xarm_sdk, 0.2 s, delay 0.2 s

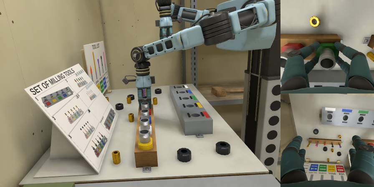R 405 -73 304, 0 0 -100, 0 100 0, 112, tips 19 -66 131, 19 66 131, -19 66 131, -19 -66 131. L 560 191 67, 0 0 -100, -9 -100 0, 31, tips 20 23 130, 19 -24 131, -19 -25 131, -19 24 131. Base. Camera 601 1036 376, -2 -96 -29, -99 5 -9
right.set_servo_cartesian([405.4, -73.1, 304.2, -179.9, -0.1, 180.0])
right.set_gripper_position(850)
right.move_thumb(18.6, -65.8, 131.2)
right.move_index(18.6, 65.7, 131.2)
right.move_middle(-18.6, 65.7, 131.2)
right.move_ring(-18.6, -65.7, 131.2)
left.set_servo_cartesian([559.6, 190.8, 66.8, -179.8, 0.0, -5.0])
left.set_gripper_position(232)
left.move_thumb(19.7, 22.6, 129.8)
left.move_index(18.6, -24.1, 130.6)
left.move_middle(-18.6, -24.5, 130.6)
left.move_ring(-18.6, 24.2, 130.6)
base.move(0.0, 0.0, 0.0)

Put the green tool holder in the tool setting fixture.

right.set_servo_cartesian([405.2, -73.3, 304.3, -180.0, -0.1, 180.0])
left.set_servo_cartesian([556.3, 189.8, 117.9, -179.8, -0.1, -4.9])
left.set_gripper_position(117)
left.move_thumb(18.8, -4.9, 116.6)
left.move_index(18.6, 19.5, 104.5)
left.move_middle(-18.6, 19.0, 104.5)
left.move_ring(-18.6, -19.0, 104.9)
